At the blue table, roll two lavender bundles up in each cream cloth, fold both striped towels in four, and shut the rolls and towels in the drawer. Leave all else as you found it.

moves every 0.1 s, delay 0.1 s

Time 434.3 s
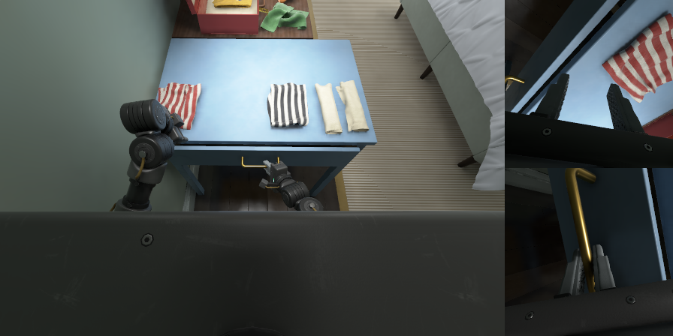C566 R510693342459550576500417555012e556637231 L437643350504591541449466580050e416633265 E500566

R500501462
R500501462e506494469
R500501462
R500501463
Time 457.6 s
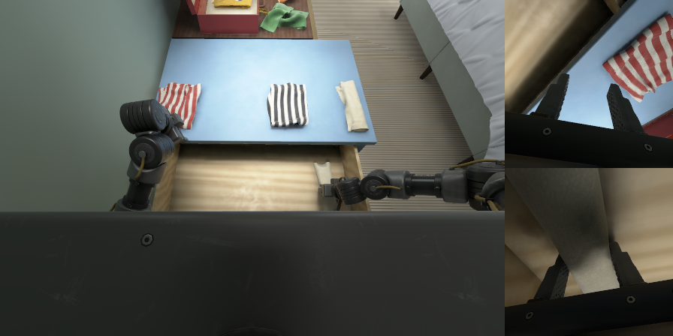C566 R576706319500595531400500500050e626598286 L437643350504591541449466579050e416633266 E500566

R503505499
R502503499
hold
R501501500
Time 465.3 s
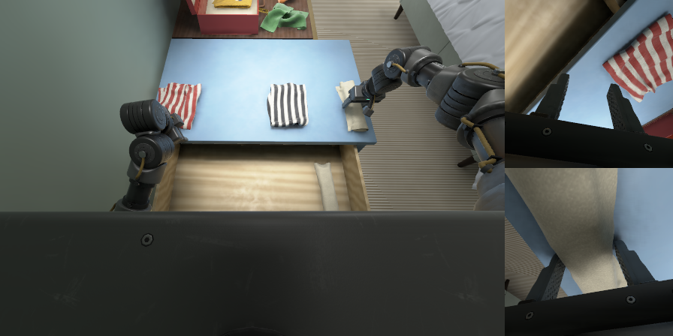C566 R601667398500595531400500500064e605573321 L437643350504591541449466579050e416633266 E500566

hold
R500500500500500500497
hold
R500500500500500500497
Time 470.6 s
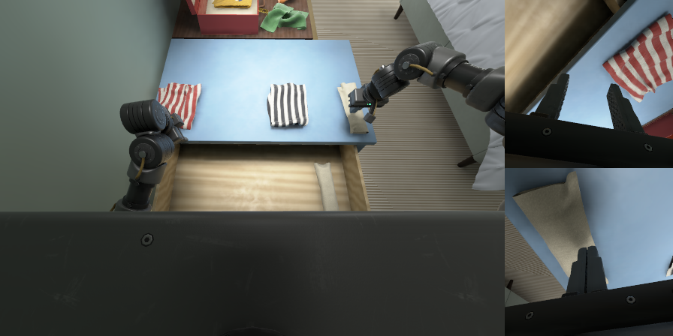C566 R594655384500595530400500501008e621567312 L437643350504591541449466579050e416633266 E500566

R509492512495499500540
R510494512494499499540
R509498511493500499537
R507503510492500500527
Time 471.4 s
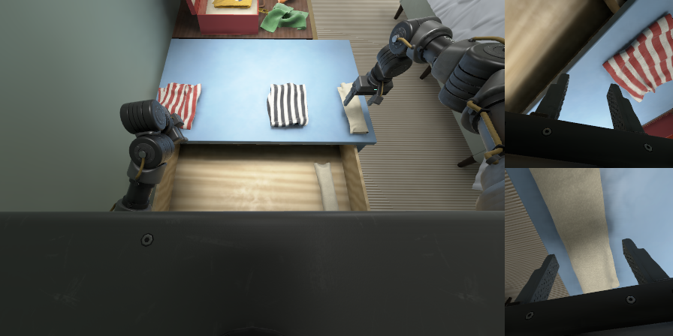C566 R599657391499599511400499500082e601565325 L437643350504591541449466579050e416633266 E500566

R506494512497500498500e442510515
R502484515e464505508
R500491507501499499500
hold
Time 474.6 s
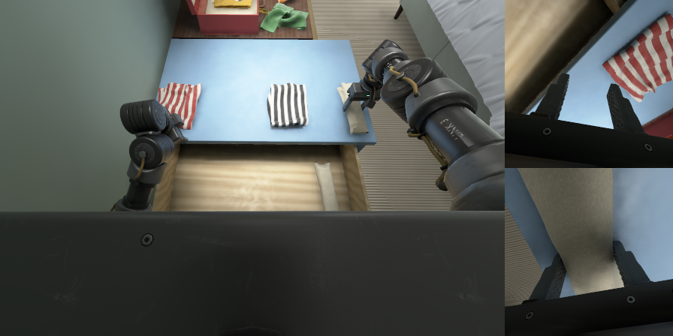C566 R601668395500600507400500500058e581576329 L437643350504591541449466579050e416633266 E500566

hold
R500500500500500500497
hold
R500500500500500500497
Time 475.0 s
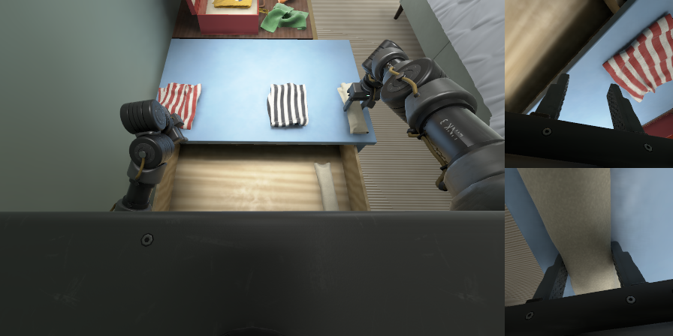C566 R601668395500600507400500500051e581577329 L437643350504591541449466579050e416633266 E500566

hold
R500500500
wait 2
R500499499
R500498498e499499501
R499497498
R499497497
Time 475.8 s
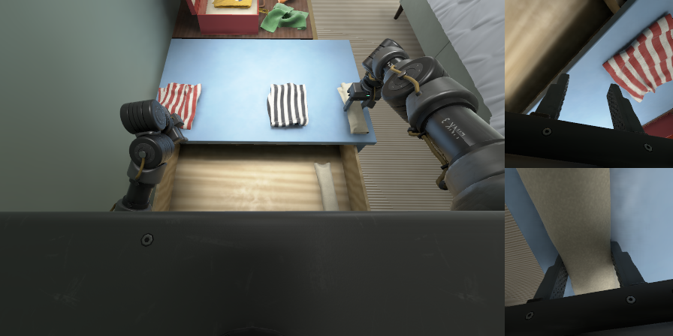C566 R601667394500600507400500500051e581576329 L437643350504591541449466579050e416633266 E500566

R499495496
R498495494
R497495493
R498496493
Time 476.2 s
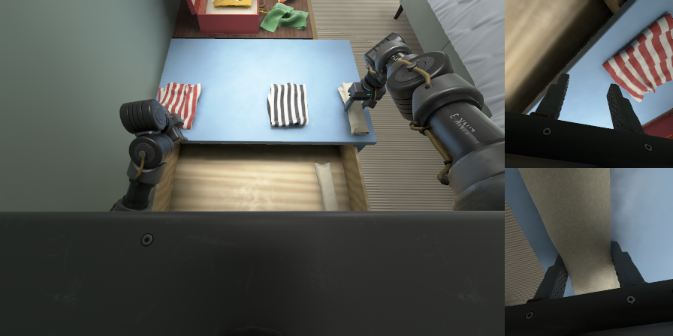C566 R600666392500600507400500500051e583572330 L437643350504591541449466579050e416633266 E500566

R498496494
R498496495
Re504498499
hold
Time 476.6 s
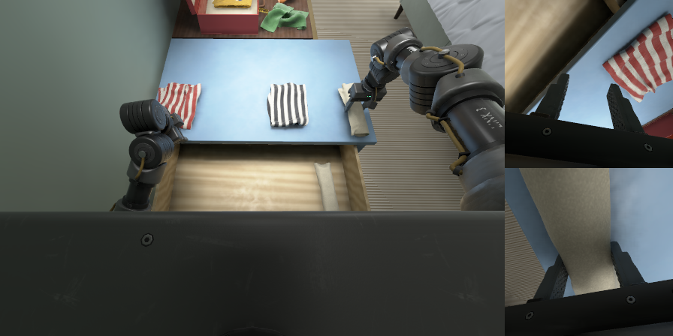C566 R600664391500600507400500500051e588569329 L437643350504591541449466579050e416633266 E500566

hold
hold
R500499500
hold
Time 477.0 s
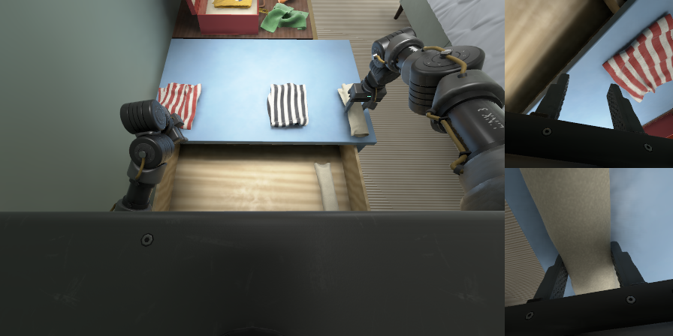C566 R600665390500600507400500500051e588570329 L437643350504591541449466579050e416633266 E500566

hold
hold
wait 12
R498499494
R495497487
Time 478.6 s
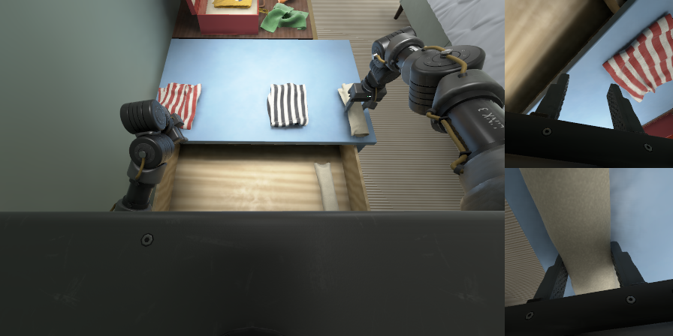C566 R599665389500600507400500500051e590569329 L437643350504591541449466579050e416633266 E500566

R494495484500501500500
R492496482
R490497479
R488498477
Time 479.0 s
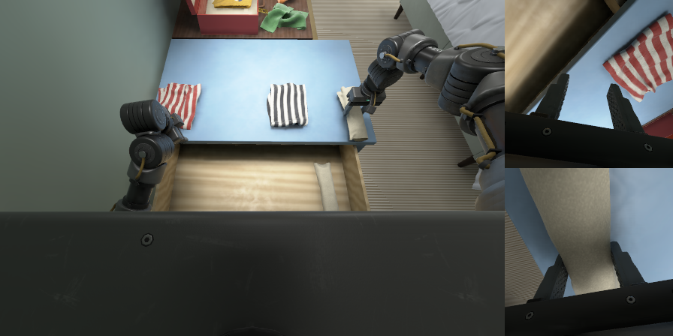C566 R596663384500600507400500501051e601566325 L437643350504591541449466579050e416634266 E500566

R487499475
R486499473e522496488
R486498472
R485498473
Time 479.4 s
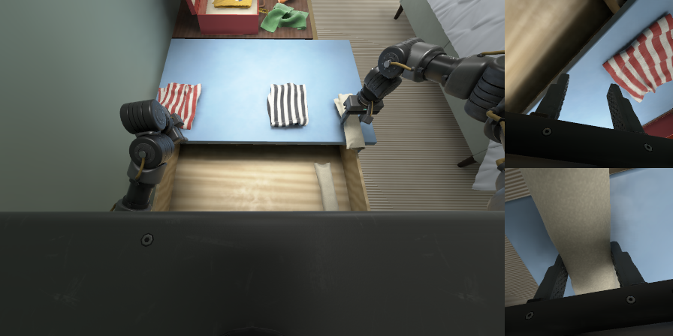C566 R590662372500600507400500501051e614564318 L437643350504591541449466579050e416633266 E500566

R485499473
R485500473
R485500472
R485499472
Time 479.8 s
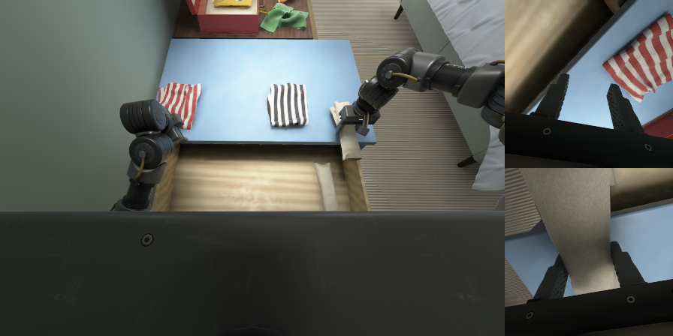C566 R585662362500600507400500501051e618565315 L437643350504591541449466579050e416633266 E500566

R484499472
R483500471
R482500470e504501496
R482500469e503501497
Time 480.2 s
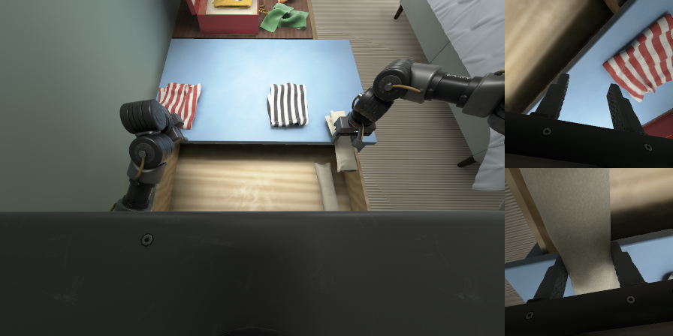C566 R579662351500600507400500501051e621567312 L437643350504591541449466579050e416633266 E500566

R482500469e501503498
R481500469e500505499
R481500470
R482500470
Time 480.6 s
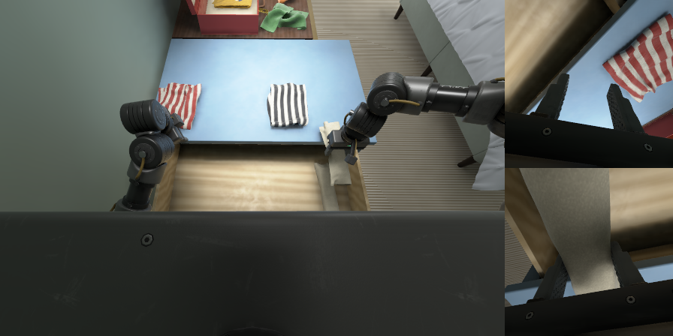C566 R570662336500600507400500501051e622568311 L437643350504591541449466579050e416633266 E500566

R482501471
R484503473
R486506477
R488509480
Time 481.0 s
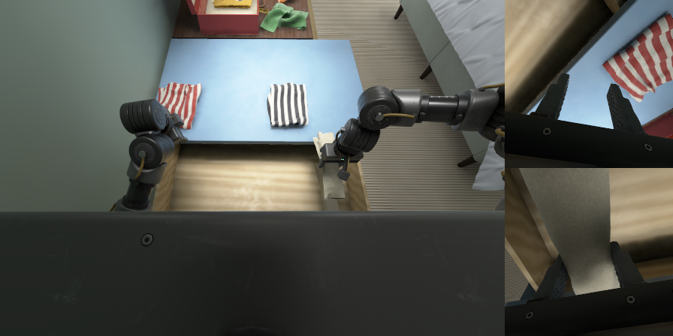C566 R564663327500600507400500501051e620571312 L437643350504591541449466579050e416633266 E500566

R490512484
R492516488
R494520492
R496523495
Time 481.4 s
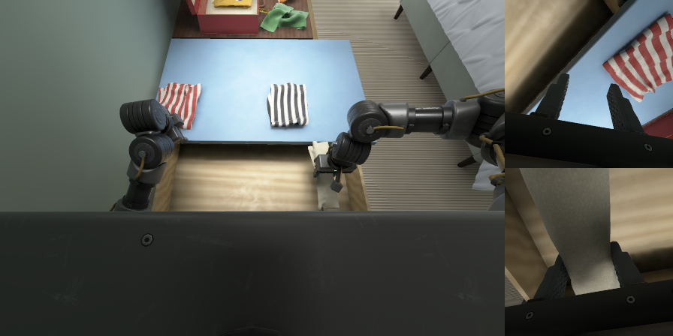C566 R560669320500600507400500501051e616578312 L437643350504591541449466579050e416633266 E500566

R497526497e495514496
R498528499
R499529500
R499528500
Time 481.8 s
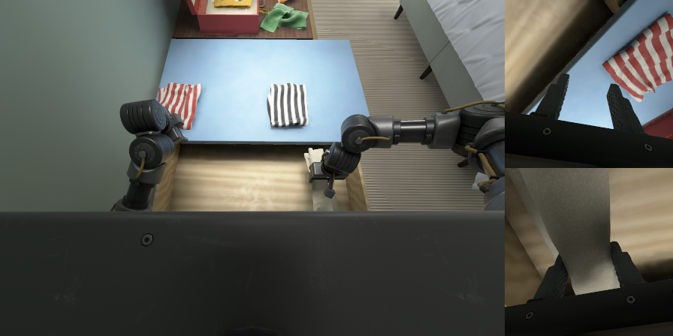C566 R559680320500600507400500501051e615582310 L437643350504591541449466579050e416633266 E500566

R499527499
R498528499
R498527499
R498525500
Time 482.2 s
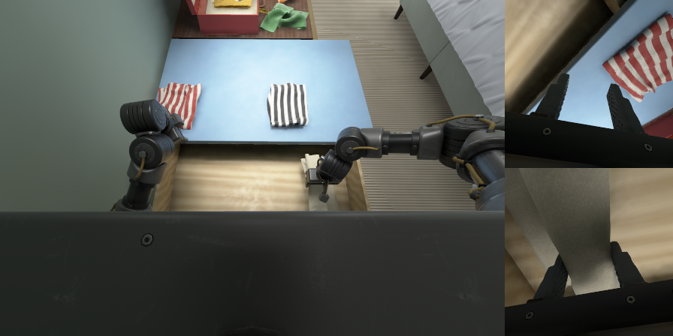C566 R558691320500600507400500501051e612590308 L437643350504591541449466579050e416633266 E500566

R499522500e493510498
R499519499
R498516500
R497513500
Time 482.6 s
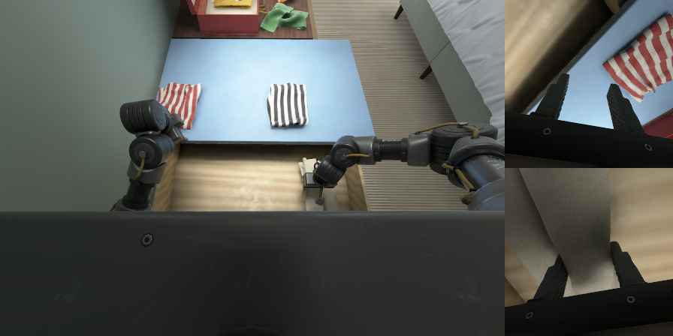C566 R558700319500600507400500501051e609594306 L437643350504591541449466579050e416633266 E500566

R496510500
R496508500
R495507500
R494506500
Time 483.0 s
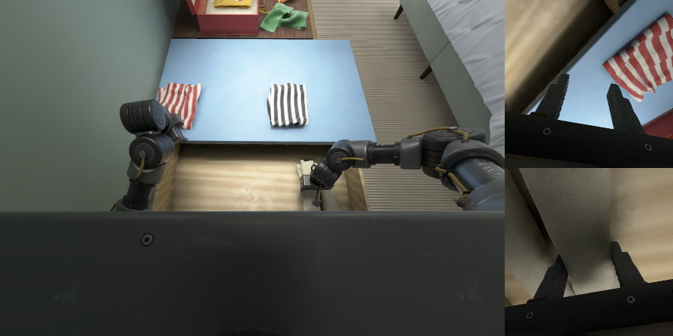C566 R556705319500600507400500501051e606598306 L437643350504591541449466579050e416633266 E500566

R493505499
R494505500
R497503500
hold
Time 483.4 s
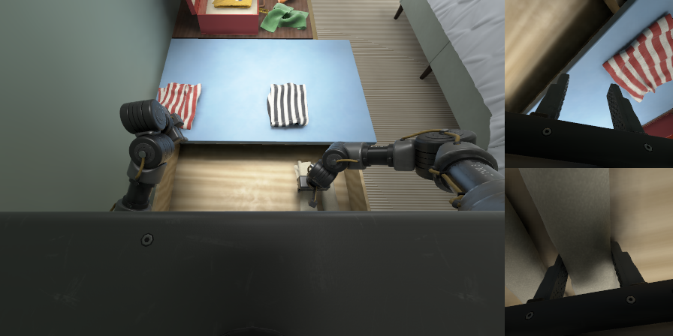C566 R554707319500600507400500501051e604600306 L437643350504591541449466579050e416633266 E500566

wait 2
R499501500500500500490
R498502500500500500490
R498502500500500500490
R501501500500500499527
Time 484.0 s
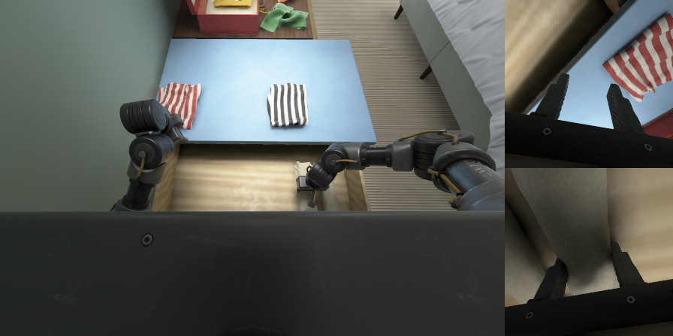C566 R553707319500600507400500501042e604600306 L437643350504591541449466579050e416633266 E500566

hold
hold
hold
hold
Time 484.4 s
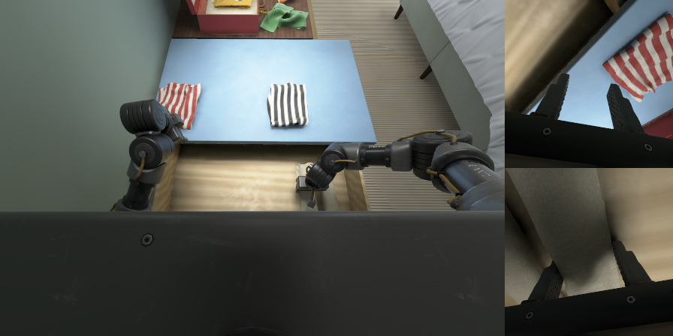C566 R553707319500600507400500501067e603600306 L437643350504591541449466579050e416633266 E500566

hold
hold
hold
R500498500
R500491500
